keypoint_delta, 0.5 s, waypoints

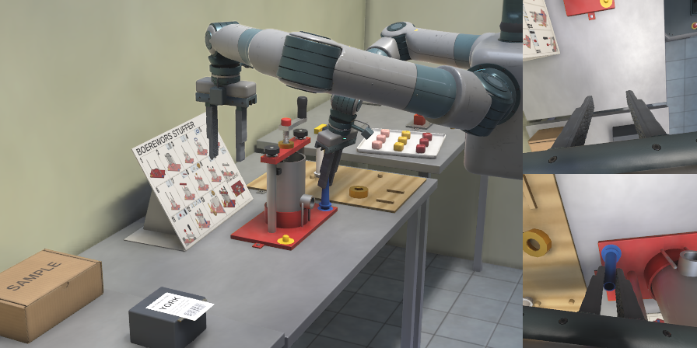R 178 799 2279, -19 97 17, -67 0 -75, 18. L -80 571 1824, 0 100 0, 89 0 -46, 57. Camera 884, 0 32 95, 100 0 0

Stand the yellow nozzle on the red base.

R500494500509499511489499488 L500500500
